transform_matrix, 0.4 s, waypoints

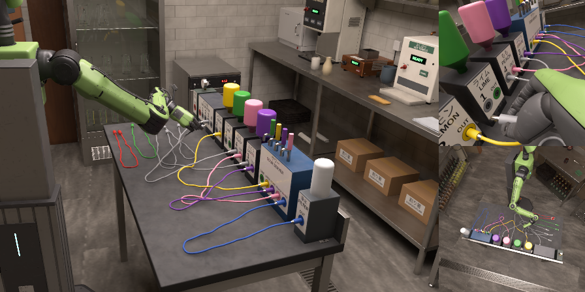R 353 -645 127, 31 -67 -68, -93 -37 -5, 3, tips 16 35 124, 16 60 125, 7 45 63, -10 43 56. Base. Camera -1354 -420 845, 89 -17 -42, -17 -99 4
matrix: 0.218 -0.926 0.309 0.353 -0.643 -0.374 -0.668 -0.645 0.734 -0.053 -0.677 0.127; gripper: 0.003; thumb: 0.016 0.035 0.124; index: 0.016 0.060 0.125; middle: 0.007 0.045 0.063; ring: -0.010 0.043 0.056
base: 0.000 0.000 0.000

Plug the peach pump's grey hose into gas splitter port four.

matrix: 0.194 -0.911 0.364 0.374 -0.656 -0.396 -0.643 -0.627 0.729 -0.114 -0.675 0.133; gripper: 0.000; thumb: 0.017 0.043 0.122; index: 0.017 0.052 0.123; middle: 0.007 0.045 0.062; ring: -0.011 0.043 0.056
